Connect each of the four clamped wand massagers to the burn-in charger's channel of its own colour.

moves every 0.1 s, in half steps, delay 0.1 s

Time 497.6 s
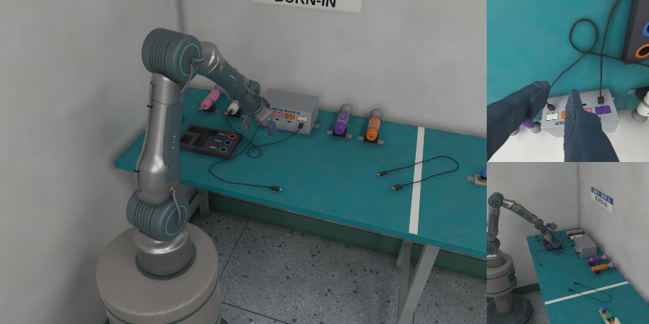C537 R519709571532583546442478578026e456596477

R507506397506544519500
R507510397504544520500
R507514401500542522500
R507518403497542528500
R506522407496540533500
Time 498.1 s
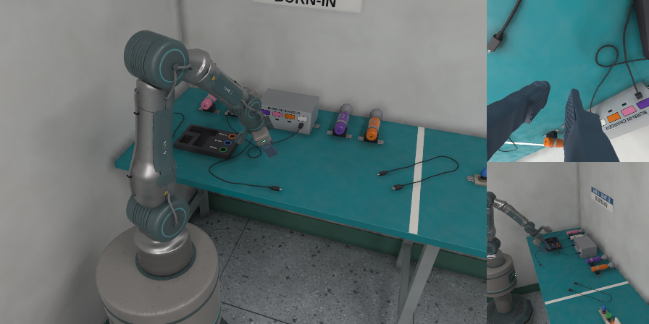C537 R521712545532587538481467592026e451594466

R502526411494538537500
R501534419494534541500
R500540430498530540500
R501542454499522528500
R499534476500512516500
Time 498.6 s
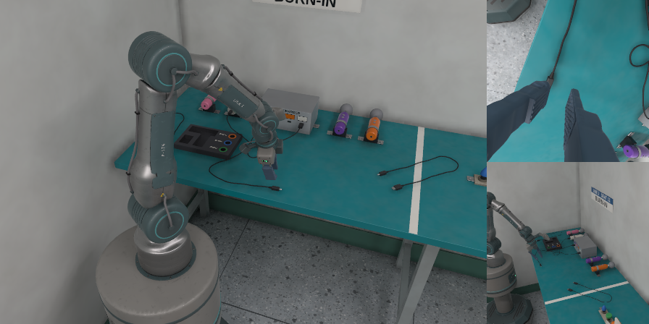C537 R521721524511595529522469593026e457594467

R499520490
hold
hold
hold
hold
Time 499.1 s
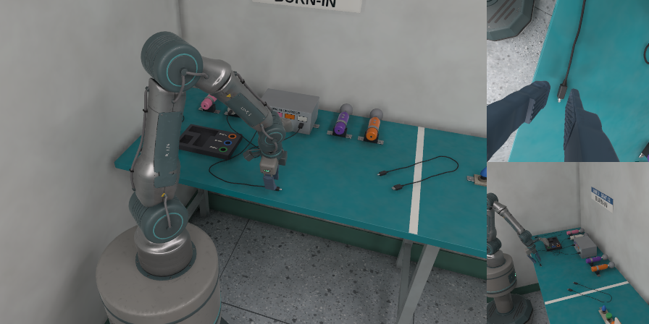C537 R522724522508596528526471592026e459595468

R498498500
R496500502
hold
hold
hold
R498516504500500500492
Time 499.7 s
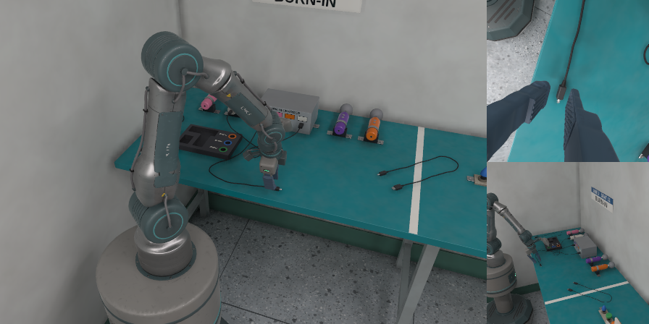C537 R521725523508596528526471592026e460595468

R499536508
R501546512
R501542512
R499532508
R498520504
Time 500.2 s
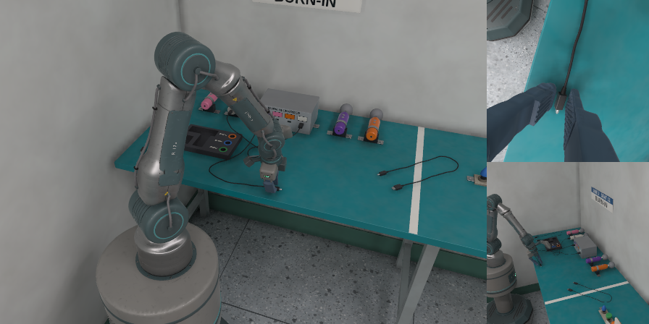C537 R522734526508596528526471592018e468598474

hold
hold
R500502500500500500482
hold
hold
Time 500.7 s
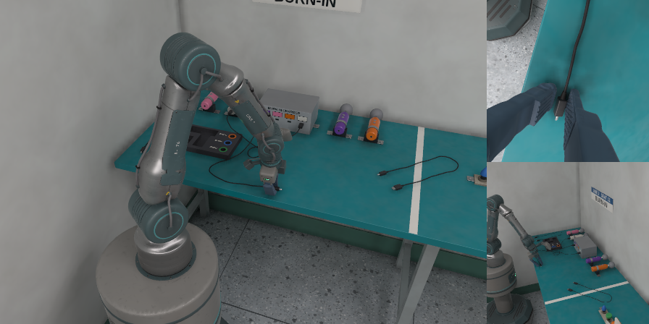C537 R522736526508596527526471592018e469598475

hold
hold
hold
R498476502502496498500
R499452506502488496500
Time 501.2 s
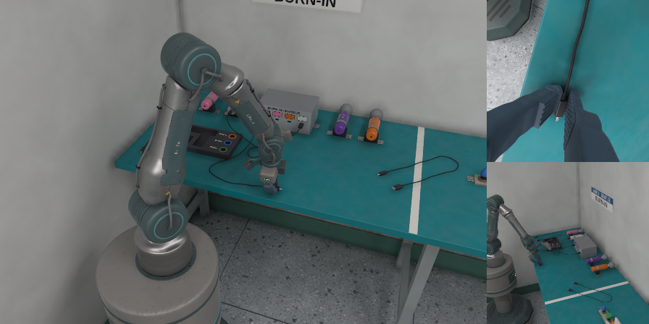C537 R522735526508596528525471592010e468598474

R496440515498472486500
R497444525497456476500
R496454535497444472500
R498462536497442470500
R498470536495442468500
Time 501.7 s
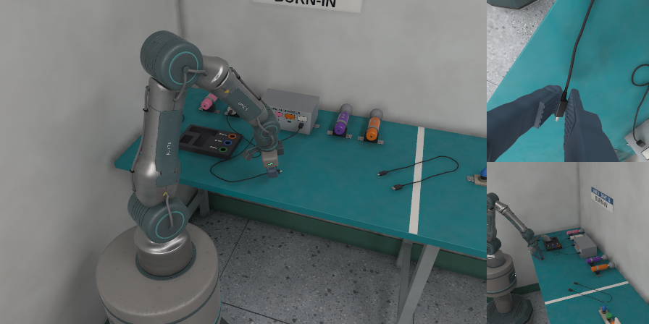C537 R521723532514594530487472595010e459595470

R496472537493442469500
R496476541493442469500
R497478543493444469500
R497480547490444467500
R495482549489448469500
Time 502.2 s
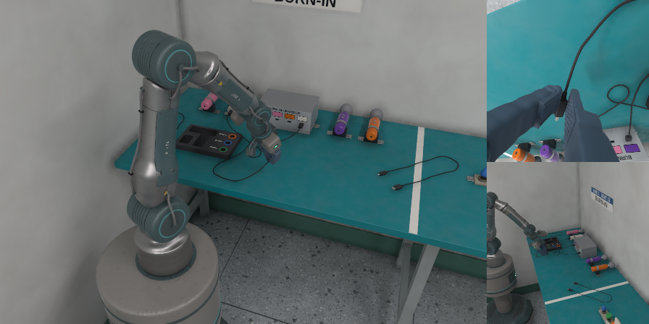C537 R521717543524591534435490575010e455595470

R495486547491460477500
R494490539496474484500
R496494521499488492500
R497498506
hold
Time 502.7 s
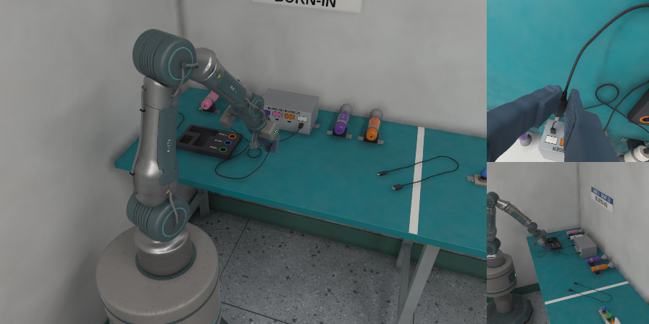C537 R520715552530589536417506555010e455595473

hold
R500496498500500500500
hold
B503498500
B510493500
B520485500
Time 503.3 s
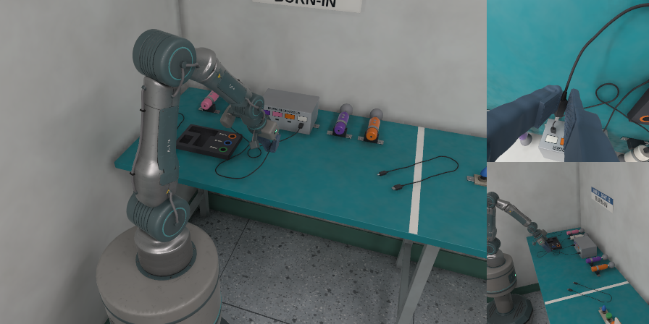C537 R522714553530588536417506555010e457595473

B531477500
B540470500
B546465499
B550462499
B552461500
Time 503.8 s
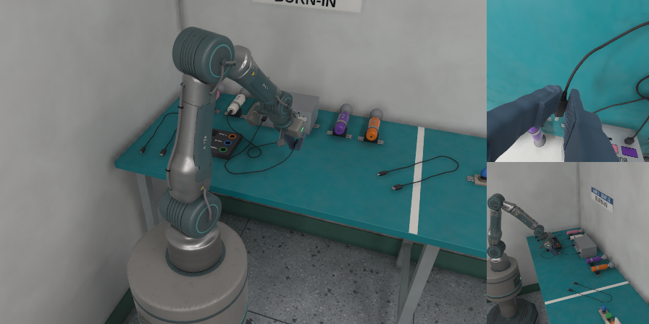C537 R548715556530589536417506555010e483595477

B552462500
B548465500
B542469500
B534475500
B524482499
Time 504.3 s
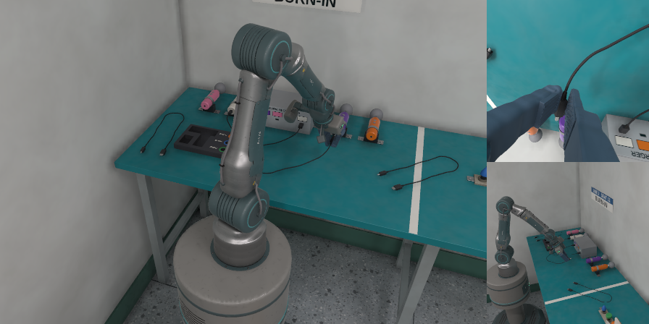C537 R577715560529589536417505555010e512595481

B513490499
hold
hold
hold
R500500500
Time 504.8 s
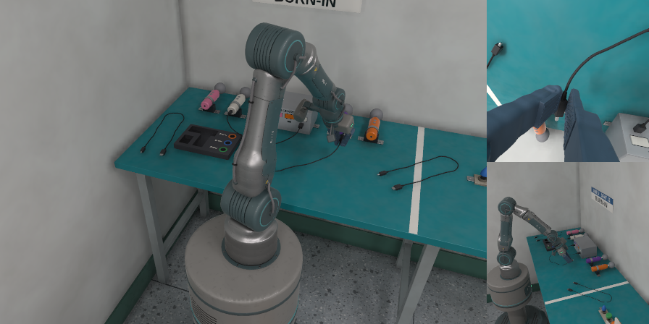C537 R581714560530589536417506555010e516595481

hold
hold
hold
R498474500
R498452502498498502500
R497448508491494511500
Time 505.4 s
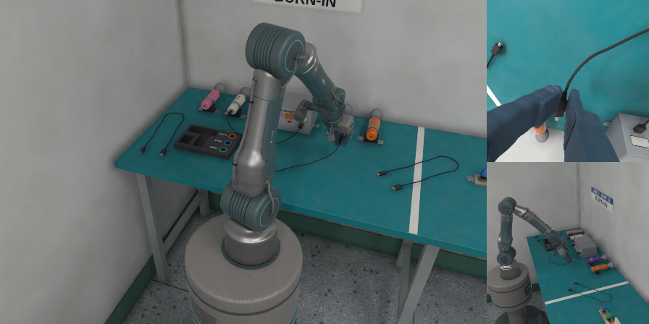C537 R581712561530589536417506555010e514594479

R498464518486490522500
R498494532481484530500
R496520539480480536500
R495544545480480538500
R497554547480480538500
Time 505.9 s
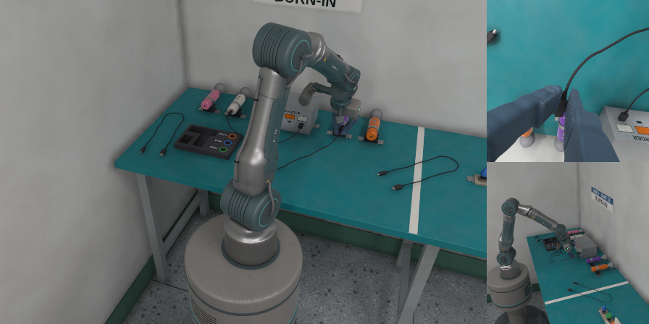C537 R581708567507596525411495546010e522597488

R499562548484480536500
R503564550488484534500
R507556544492490523500
R506540534495494513500
R502518516
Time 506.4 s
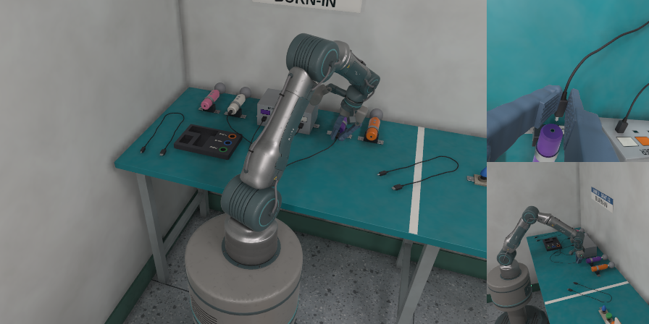C537 R581724580475596510410473535010e543613511

R500504504
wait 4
R500496498
hold
hold
hold
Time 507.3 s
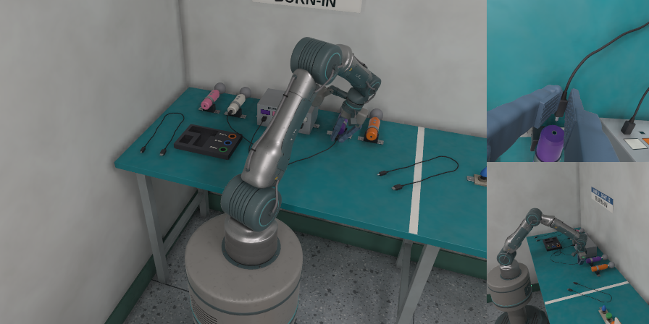C537 R582727582473596509410472534010e545616514

R503496506
R504496516
R504498522
R502498520502498502500
R501496512
hold
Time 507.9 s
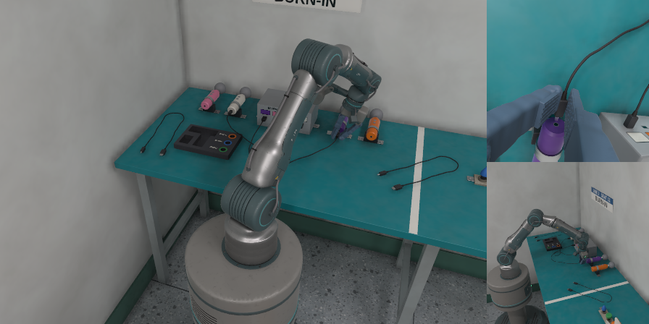C537 R583727586473596509410471533010e546618516

hold
hold
R500498500
hold
R500498502
R501498506
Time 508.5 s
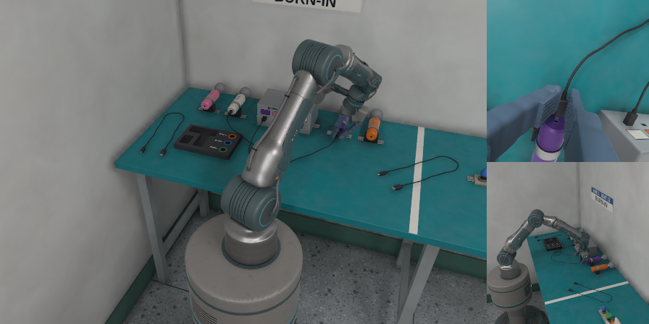C537 R583727587472596510410470533010e546619516

R503498510
R503498512
R506498513
R506498513
R506498515
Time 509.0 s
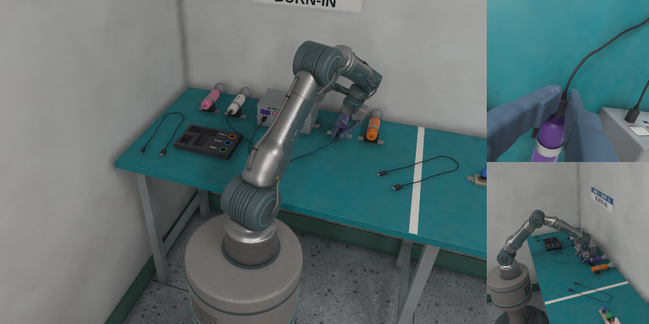C537 R584727589472596509410470533010e547620518

R506496515
R506496515
R506498515502502498500
hold
hold
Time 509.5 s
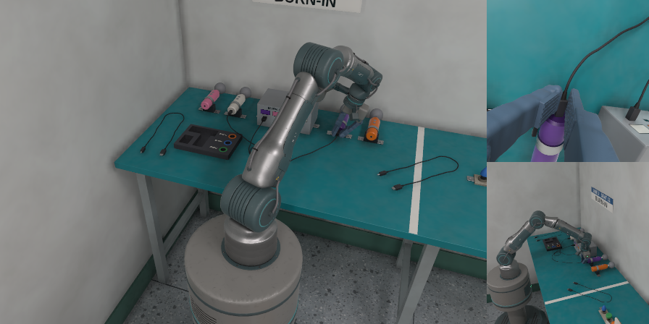C537 R584727589471595508411470533010e548622519

R505498510
R503498506
R500498500
R500498498
hold
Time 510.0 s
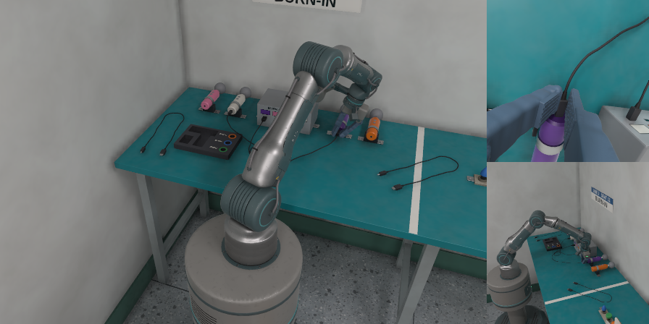C537 R584727589472596510410471534010e547621518

R500496498
hold
hold
R500496498500500500511
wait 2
R500498496
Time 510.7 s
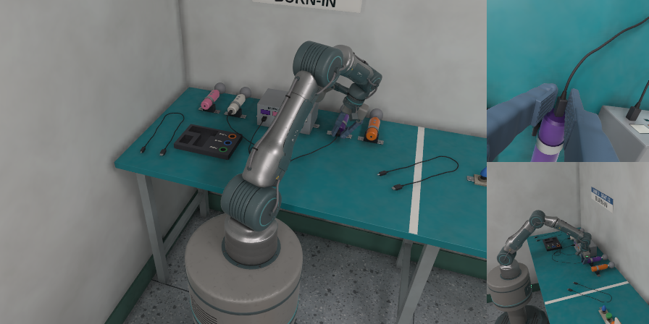C537 R584727589472596509410471533021e547620518

R498496498
R498492498
R496490500
hold
hold
